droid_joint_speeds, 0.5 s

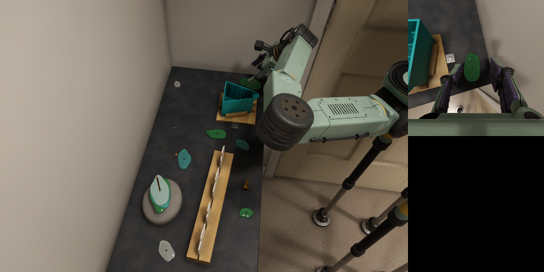R joints -35 105 85 140 110 71 -103, 583 -266 72, 44 -33 -84, -23 -94 25, 58. Torso joints 609. Camera 634 617 840, 9 -60 -80, -99 -15 0

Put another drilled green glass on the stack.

[0.12, 0.02, 0.03, -0.24, -0.36, 0.06, 0.24, 0.52, 0.000]
